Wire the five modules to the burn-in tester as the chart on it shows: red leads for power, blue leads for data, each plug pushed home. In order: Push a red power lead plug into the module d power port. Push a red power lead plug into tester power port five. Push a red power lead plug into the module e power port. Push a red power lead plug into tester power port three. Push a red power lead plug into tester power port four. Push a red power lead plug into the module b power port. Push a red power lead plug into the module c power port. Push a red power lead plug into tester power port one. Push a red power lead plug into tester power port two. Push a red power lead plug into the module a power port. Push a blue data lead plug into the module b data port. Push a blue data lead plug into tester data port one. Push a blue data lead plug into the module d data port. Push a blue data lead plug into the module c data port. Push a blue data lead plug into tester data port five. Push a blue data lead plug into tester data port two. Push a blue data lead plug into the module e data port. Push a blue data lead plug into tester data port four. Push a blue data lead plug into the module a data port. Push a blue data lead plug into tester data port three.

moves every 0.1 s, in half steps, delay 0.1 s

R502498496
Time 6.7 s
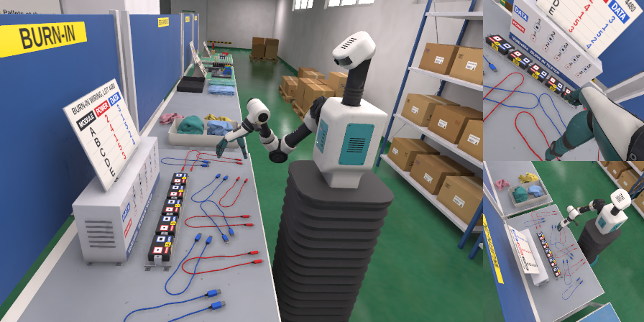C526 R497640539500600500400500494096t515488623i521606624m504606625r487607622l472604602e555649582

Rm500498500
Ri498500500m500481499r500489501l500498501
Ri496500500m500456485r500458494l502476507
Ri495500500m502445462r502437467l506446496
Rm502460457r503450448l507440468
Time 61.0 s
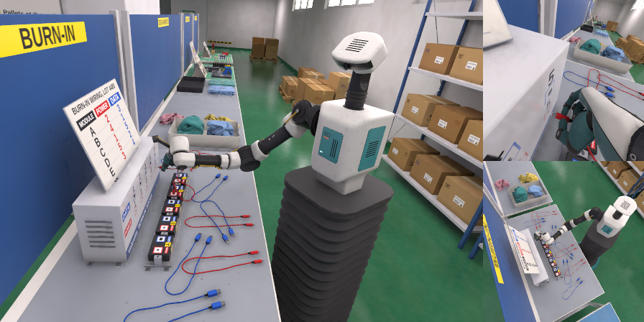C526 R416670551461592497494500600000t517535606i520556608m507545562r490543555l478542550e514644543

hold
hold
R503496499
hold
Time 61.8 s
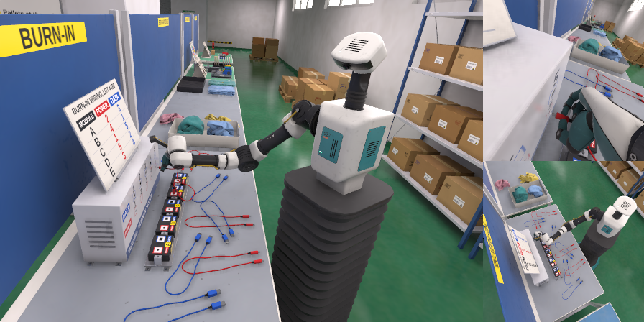C526 R416670551460591500500500600000t517535606i520556608m507545562r490543555l478542550e514644542

R496498498
R494496499
R494496499
R494496499
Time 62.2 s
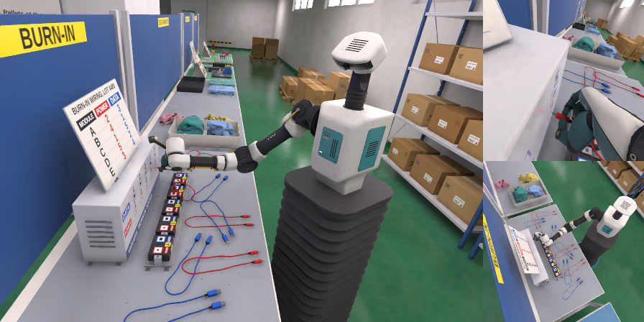C526 R415671551459591501503500600000t518535606i519556608m507545562r490543555l478542551e513643540

R494496499
hold
R496494498t502509495i502491495
Rt502511494i502490494
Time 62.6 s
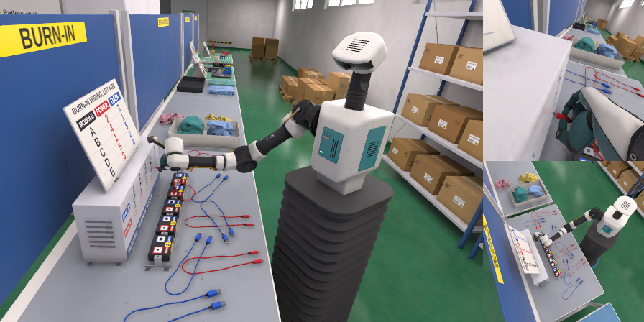C526 R414671551459591501503500600000t518535606i519556608m507545562r490543555l478542551e512643539

Rt502513493i502488493
Rt502514492i502486492
Rt503516491i503485491
Rt503517490i503484490
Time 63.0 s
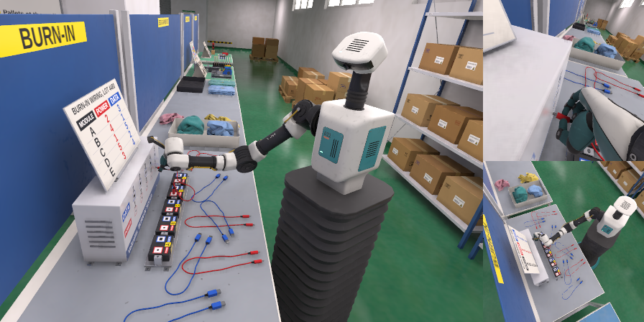C526 R414671551459591501503500600000t517536606i518556608m507545562r490543555l478542551e512643539

R501496498
R504496497
R507496499
R512496500t503515491i503486490
R513496500t502510494i502490493
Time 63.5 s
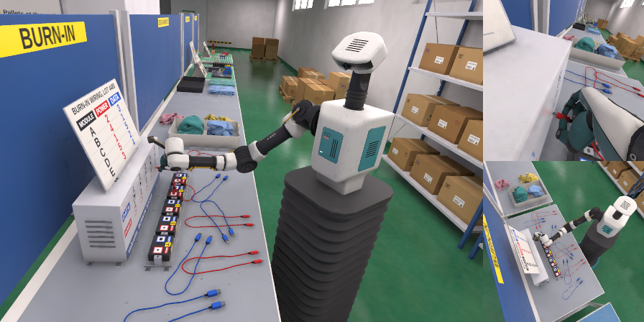C526 R415671551458591501503500600000t517536606i519556608m507545562r490543555l478542551e513643540

R513496500t501507496i501493496
R511496501t501507496
hold
R504496500
